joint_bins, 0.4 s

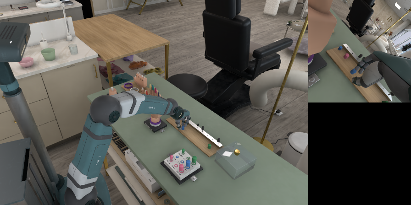R joints -26 21 102 18 0, 590 278 48, 4 2 -100, 90 44 4, 21, tips 15 29 125, 24 65 126, 6 65 125. Torso joints 476. Camera 160 -538 870, 26 76 -59, 94 -33 -1

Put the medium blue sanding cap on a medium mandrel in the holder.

128 129 129 126 128 56 128 128 128 128 128 128 128 128 128 128
